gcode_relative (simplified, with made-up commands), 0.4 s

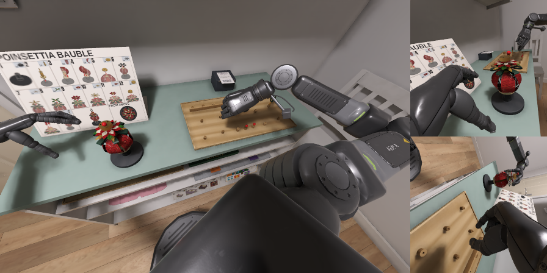R 313 -411 919, 47 -11 -88, 21 98 -1, 12, tips 15 28 125, 15 67 126, 6 43 74, -10 41 66, -21 39 59. L 561 81 930, -39 -54 -74, -32 84 -44, 96, tips 15 12 123, 21 -106 124, 4 -106 125, -13 -107 122, -28 -104 102. Base. Head -43 49. Camera 100 -54 1305, 40 -44 -80, -67 -74 7

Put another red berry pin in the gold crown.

T1 G91 G1 X-41.5 Y-72.3 Z-33.5 A0.7 B0.2 C11.7 S12.5
